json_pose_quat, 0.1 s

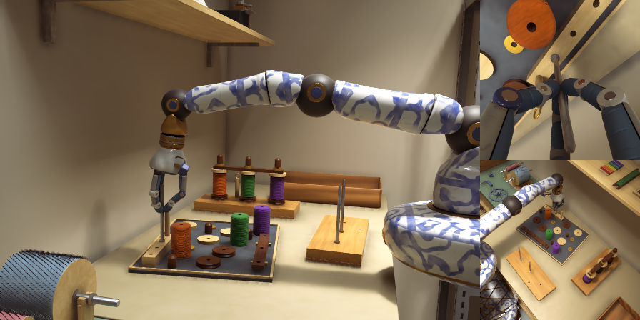R 750 56 901, 14 1 -99, 95 28 14, 3, tips 0 -9 146, 9 5 146, -8 5 147. Base. Camera 258 1121 1189, 27 -95 -14, -96 -27 2
{"arm": {"position": [0.750, 0.056, 0.901], "rotation": [0.054, 0.600, 0.797, 0.047], "gripper": 0.003, "thumb": [0.000, -0.009, 0.146], "index": [0.009, 0.005, 0.146], "middle": [-0.008, 0.005, 0.147]}, "base": [0.000, 0.000, 0.000]}

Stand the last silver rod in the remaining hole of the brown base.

{"arm": {"position": [0.750, 0.056, 0.908], "gripper": 0.000, "thumb": [0.000, 0.004, 0.139], "index": [-0.008, -0.005, 0.135], "middle": [0.008, -0.005, 0.136]}}
